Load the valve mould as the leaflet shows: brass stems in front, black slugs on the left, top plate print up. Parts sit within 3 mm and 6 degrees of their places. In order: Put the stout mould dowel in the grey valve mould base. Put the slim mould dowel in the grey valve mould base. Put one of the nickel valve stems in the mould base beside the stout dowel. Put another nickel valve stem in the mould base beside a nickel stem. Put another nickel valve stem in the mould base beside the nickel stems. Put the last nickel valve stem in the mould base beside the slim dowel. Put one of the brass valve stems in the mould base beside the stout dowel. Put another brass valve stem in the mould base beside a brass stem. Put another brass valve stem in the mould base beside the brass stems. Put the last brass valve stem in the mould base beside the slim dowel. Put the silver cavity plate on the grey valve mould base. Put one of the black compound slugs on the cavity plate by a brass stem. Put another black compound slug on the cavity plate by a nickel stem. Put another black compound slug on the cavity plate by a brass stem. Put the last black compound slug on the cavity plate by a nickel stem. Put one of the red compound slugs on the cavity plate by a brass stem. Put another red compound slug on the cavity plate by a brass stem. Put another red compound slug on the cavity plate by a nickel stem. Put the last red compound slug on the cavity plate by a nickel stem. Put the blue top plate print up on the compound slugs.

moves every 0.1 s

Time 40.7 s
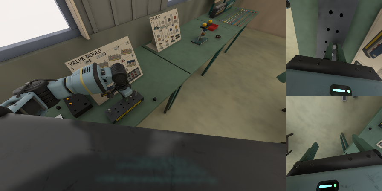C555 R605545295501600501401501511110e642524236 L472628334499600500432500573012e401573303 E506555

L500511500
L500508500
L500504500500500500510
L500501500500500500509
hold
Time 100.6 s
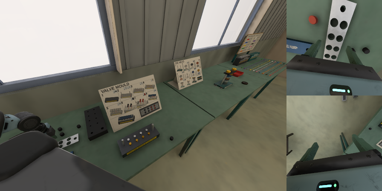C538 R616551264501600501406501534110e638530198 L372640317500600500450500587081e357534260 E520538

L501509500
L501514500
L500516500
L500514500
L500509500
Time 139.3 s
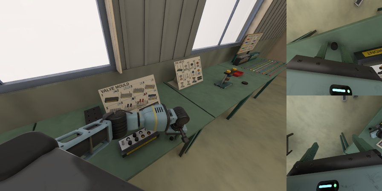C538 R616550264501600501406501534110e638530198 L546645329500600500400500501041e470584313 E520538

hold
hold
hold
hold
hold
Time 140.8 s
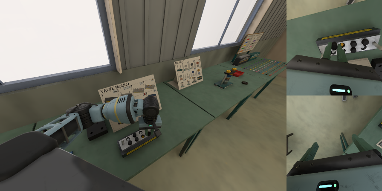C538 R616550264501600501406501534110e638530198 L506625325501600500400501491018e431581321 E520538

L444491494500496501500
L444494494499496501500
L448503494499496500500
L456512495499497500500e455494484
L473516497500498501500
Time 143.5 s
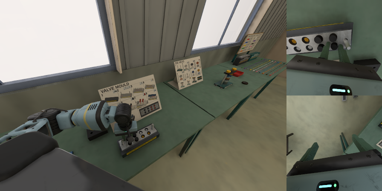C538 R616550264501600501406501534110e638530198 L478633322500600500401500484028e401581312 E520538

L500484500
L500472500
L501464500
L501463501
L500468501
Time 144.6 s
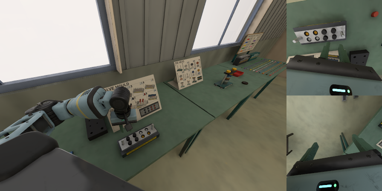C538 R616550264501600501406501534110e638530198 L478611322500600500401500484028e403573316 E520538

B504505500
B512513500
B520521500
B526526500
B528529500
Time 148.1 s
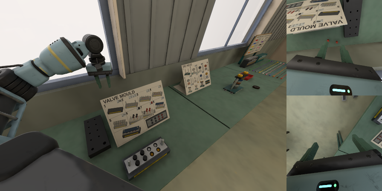C538 R616550264501600501406501534110e638530198 L445572368500600499401500484039e393540315 E520538

L473525538
L475533535
L479540530
L482545525
L486548520e505514503
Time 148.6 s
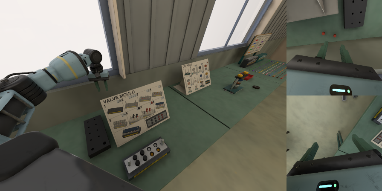C538 R616550264501600501406501534110e638530198 L433592385500600499401500484039e395546317 E520538

L489551516
L492553512
L494555509
L496554507
L497554504
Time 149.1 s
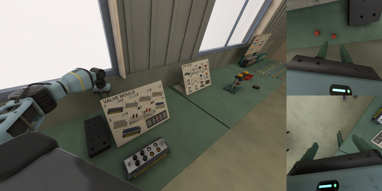C538 R616550264501600501406501534110e638530198 L429620390500600500401500484039e400557319 E520538

L498551502
L499545501
L499532501
L500520500
L501509500
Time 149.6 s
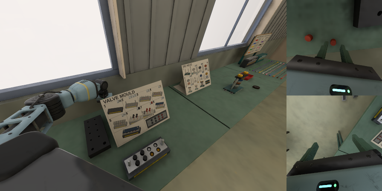C538 R616550264501600501406501534110e638530198 L429638391500600500401500484039e404566319 E520538

hold
hold
hold
L500504501
L502508502
L502512501
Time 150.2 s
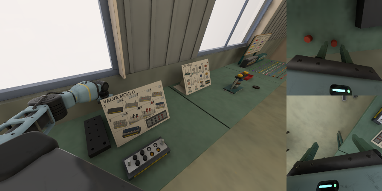C538 R616550264501600501406501534110e638530198 L429641391500600500401500484039e406567320 E520538

L501513500
L500511500
L500507501
hold
L500501500
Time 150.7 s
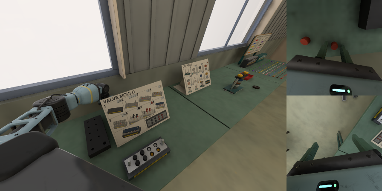C538 R616550264501600501406501534110e638530198 L429645392500600500401500484039e408570320 E520538

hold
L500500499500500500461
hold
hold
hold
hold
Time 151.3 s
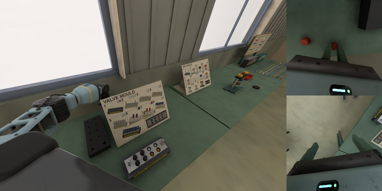C538 R616550264501600501406501534110e638530198 L429645391500600500401500484018e408570320 E520538

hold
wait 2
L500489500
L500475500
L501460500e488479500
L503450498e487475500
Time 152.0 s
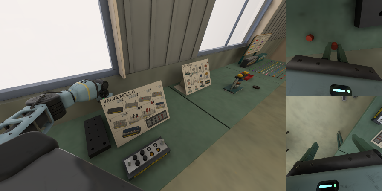C538 R616550264501600501406501534110e638530198 L429635391500600501401500484019e404565319 E520538

L505444496e487475499
L507445494
L510446492
L512447489
L516449486
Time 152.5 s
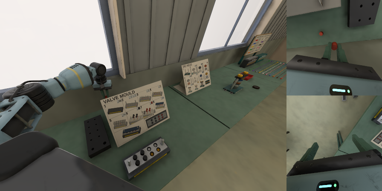C538 R616550264501600500406501534110e638530198 L434605387500600501401500484018e398553318 E520538

L520451483
L524454479e498481500
L526457476
L529462473
L533466471
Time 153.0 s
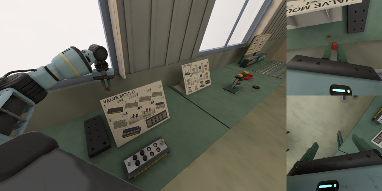C538 R616550264501600501406501534110e638530198 L447581375500600501401500484018e397544318 E520538

L536471469
L539475467e510482504
L540480465e511480504
L540484464e513480504
L541489464e516484505
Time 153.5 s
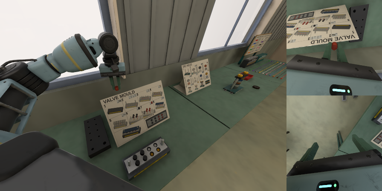C538 R616550264501600500406501534110e638530198 L467569357499600501401499484018e402536320 E520538

L541491464e520488507
L542495463e522493508
L542498463e526494509
L542502462e528495508
L541508462e530498508
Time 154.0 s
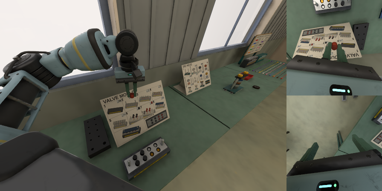C538 R616550264501600500406501534110e638530198 L489567336499600500401499483018e415531324 E520538

L540512464e531499507
L538521465
L536527468
L533534471
L528540475
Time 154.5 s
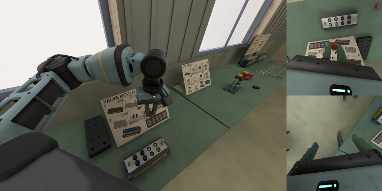C538 R616550264501600500406501534110e638530198 L509579318499600500401499483018e433534328 E520538

L524545478
L519549482
L514551486
L510554490
L508554493
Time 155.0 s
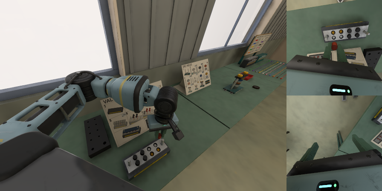C538 R616550264501600501406501534110e638530198 L519606309499600500401499484018e444549329 E520538

L505552496
L502547497
L501535498
L500522499
L500510500
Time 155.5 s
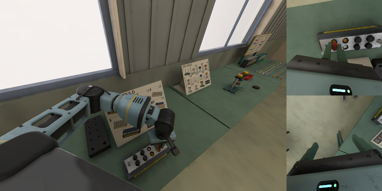C538 R616550264501600501406501534110e638530198 L520627308500600500401500484018e446561327 E520538

hold
hold
hold
L500502500
L501505500
L501506500
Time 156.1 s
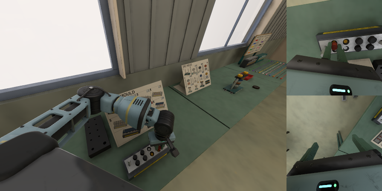C538 R616550264501600501406501534110e638530198 L521629308500600500401500484018e447563327 E520538

L500506501
L499506501
L499506501
L500505500
L500505500
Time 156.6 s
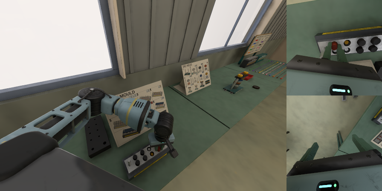C538 R616550264501600501406501534110e638530198 L521632308500600500401500484018e447564327 E520538

hold
hold
hold
L500500500500500500510
hold
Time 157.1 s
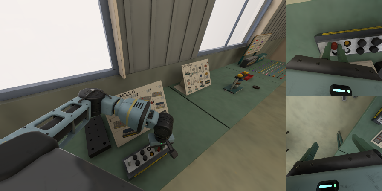C538 R616550264501600501406501534110e638530198 L521633308500600500401500484027e447565327 E520538

hold
hold
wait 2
L500489500
L500476500e499485504
L499462502500498500500e497477505
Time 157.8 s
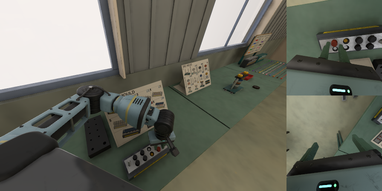C538 R616550264501600501406501534110e638530198 L521628308500600500401500484028e446562327 E520538

L497453504499494500506e493475504
L493448508498489499500e487473503
L489450512497485499503e483475503
L485452517496482499500e478478502
L482455522496480499504e475480500
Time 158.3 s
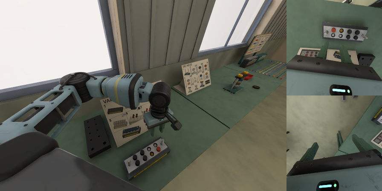C538 R616550264501600501406501534110e638530198 L515599315503600496409501459041e438548329 E520538

L479459527496479499500e471482499
L476465530496478498500e469485497
L473469533496478498500
L471472535497479497500
L470478537497480497500
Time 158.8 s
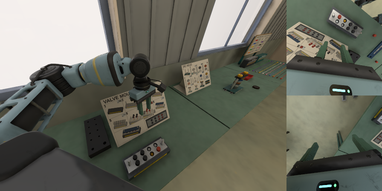C538 R616550264501600501406501534110e638530198 L501582332510599491433500426041e421541327 E520538

L469480538497479497500
L469483540498479497500
L468487541498479497500
L467489541498479497500
L467490541499479497500e481495492
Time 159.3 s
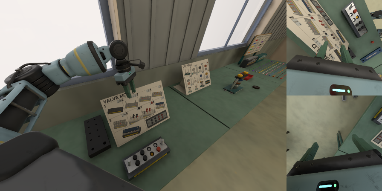C538 R616550264501600501406501534110e638530198 L484573354520598492466500406041e408540323 E520538

L468491541499479497500
L467492542500479496500
L467494542500479496500
L466497543500479496500
L467502543501479496500
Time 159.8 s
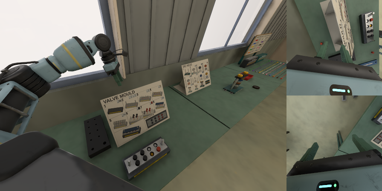C538 R616550264501600501406501534110e638530198 L466570377529596501505499400041e401539320 E520538

L467508542501479497500
L469517539501481497500
L473527536502484497500e499508500
L480539525501489498500e498512500
L488547515501494499500e497517499
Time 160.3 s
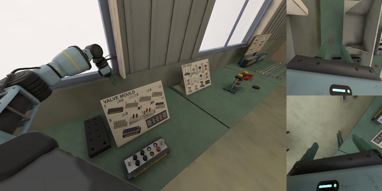C538 R616550264501600501406501534110e638530198 L452584395532594511534499406041e401543320 E520538

L496554506
L499553502
L500554499
L500554499
L501554500
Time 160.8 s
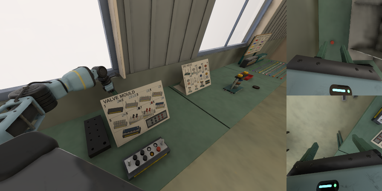C538 R616550264501600501406501534110e638530198 L451613396532594511534500406041e400556319 E520538

L500554500e507519500
L500550499
L500545500
L500534499
L500521500
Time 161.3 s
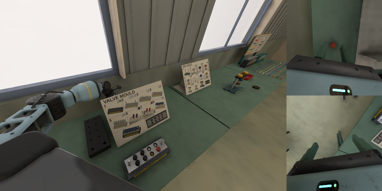C538 R616550264501600501406501534110e638530198 L451637396533594511534500406041e405566320 E520538

L500509500
hold
hold
hold
L499507501500499500500
L499514502
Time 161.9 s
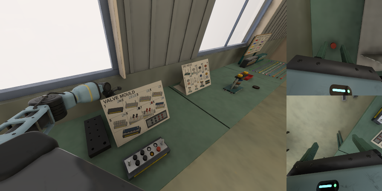C538 R616550264501600501406501534110e638530198 L451639396532594512535500406041e406568320 E520538

L500516501
L501512501
L500507500
hold
hold
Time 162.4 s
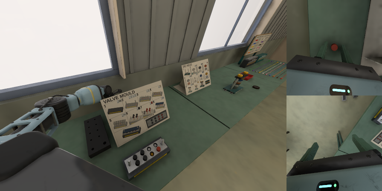C538 R616550264501600501406501534110e638530198 L451644396532594512535500406041e408571320 E520538

L500500500500500501460
hold
hold
hold
hold
hold
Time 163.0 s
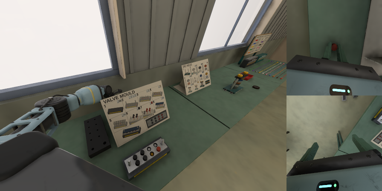C538 R616550264501600501406501534110e638530198 L451644396532594512535500406018e409570320 E520538

hold
hold
L500489500
L500476500
L500461501
L500451500e486475500
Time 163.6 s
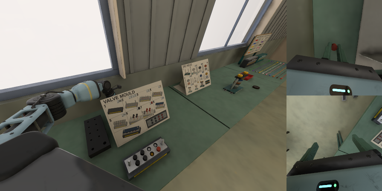C538 R616550264501600501406501534110e638530198 L451632396532594512535501406018e405566320 E520538

L500445500e487473500
L500446500e490476500
L500445500e494477500
L500445500e496478500
L501444501e499478501
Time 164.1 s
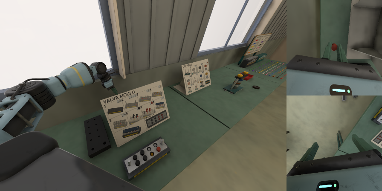C538 R616550264501600501406501534110e638530198 L451602396532594512535500406018e400552319 E520538

L501448500e502479502
L502445499e502478501
L504447495500502500500e503479501
L511454484500505500500e499483499
L519460473500508500500e494485495
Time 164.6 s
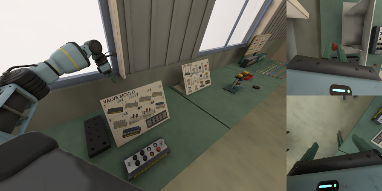C538 R616550264501600501406501534110e638530198 L454574391532594511530501405018e400541320 E520538

L525475463499511500500
L529485457499514500500
L531494454499515500500
L532500453500515499500
L531505453500515499500
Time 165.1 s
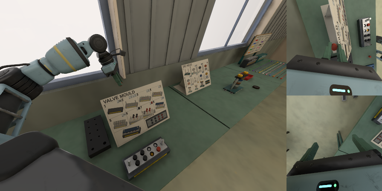C538 R616550264501600500406501534110e638530198 L468569370533594504508501400018e396540317 E520538

L531508454499516500500e500501500
L531510454499516500500
L531511454499516500500
L531512454499515499500
L530513455500515499500
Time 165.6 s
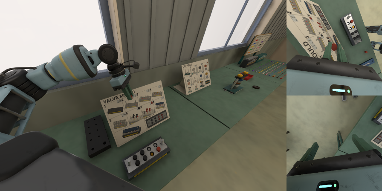C538 R616550264501600501406501534110e638530198 L486575342533594493477501403018e398542319 E520538

L529516456500515500500
L529519456499516500500e518504509
L528522457499516500500
L527525459500515500500
L525531462500515500500
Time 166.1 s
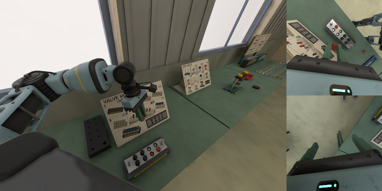C538 R616550264501600501406501534110e638530198 L502587319528594484449500414018e408545323 E520538

L523535465500515499500
L520540468500515499500
L517543473500515500500
L513547478500514500500e520522503
L510549484500512500500
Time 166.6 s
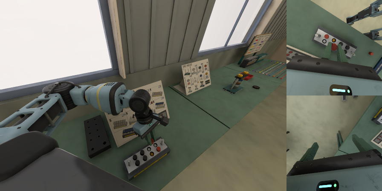C538 R616550264501600501406501534110e638530198 L511610304523594476428500431018e420557326 E520538

L506549489500509500500
L503545494500505500500
L501534497500502500500
L500521499
L500510500
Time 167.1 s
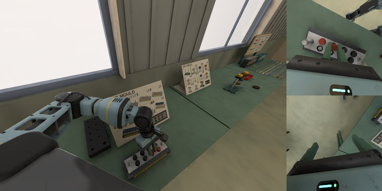C538 R616550264501600501406501534110e638530198 L512629302521594475423500436018e424568325 E520538

hold
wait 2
L500501500
L500503500
L500506500
L500507501
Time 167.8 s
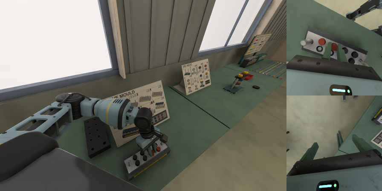C538 R616550264501600501406501534110e638530198 L512630302521594475423500436018e424569325 E520538

L500506501
L500504500
hold
L500501500
hold
hold
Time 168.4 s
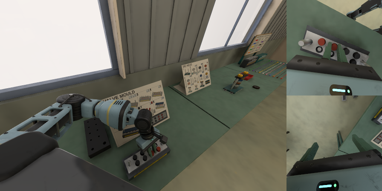C538 R616550264501600501406501534110e638530198 L512632302521594475423500436018e424570324 E520538

L500500500500500500510
hold
hold
hold
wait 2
L500493500
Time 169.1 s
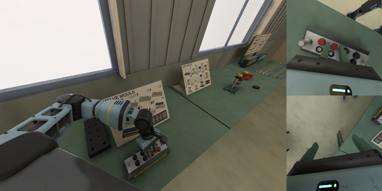C538 R616550264501600501406501534110e638530198 L512632302521594475423500436028e424570324 E520538

L500485500e499489503
L500473500
L500464500
L500463500
L500469500500501500500
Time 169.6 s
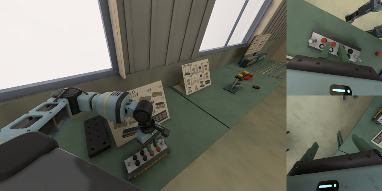C538 R616550264501600501406501534110e638530198 L512619302521594475423500436028e424562326 E520538

L500478500
L500486501
L500494500
hold
hold
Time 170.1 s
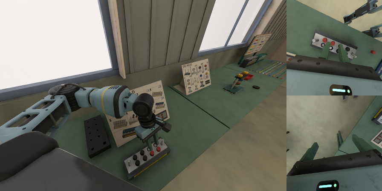C538 R616550264501600501406501534110e638530198 L512611302521594475423500437028e424559327 E520538

hold
B497498504
B490492516
B481484533
B473476549
L501499497 B467470560
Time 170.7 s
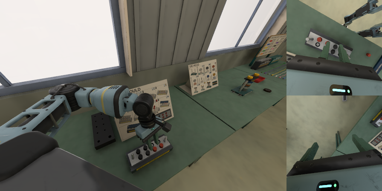C538 R616550264501600500406501534110e639530197 L512611302521594474423500437028e424559326 E520538

B463467566
B463467566
B467470560
B473476549
B481483534
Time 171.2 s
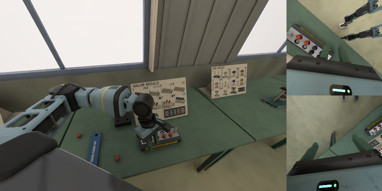C538 R616550264501600501406501535110e638530199 L512611302521594475423500437028e424559328 E520538

B491492517
hold
hold
hold
hold
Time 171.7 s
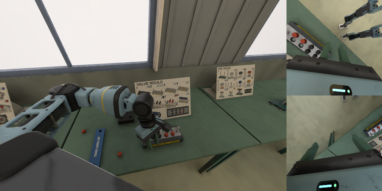C538 R616550264501600500406501534110e638530197 L512611302521594475423500437028e424559326 E520538

hold
hold
hold
L490502504
L478503507500500500503
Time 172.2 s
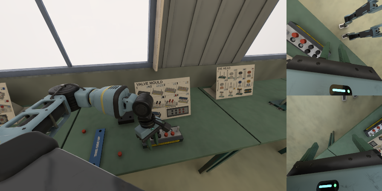C538 R616550264501600501406501534110e638530198 L511611303521594475423500437028e422559326 E520538

L464505512501501501500
L454507516502502502506
L448509518503502503500
L447509517504502503504e455493481
L449508517504502503500e458491479
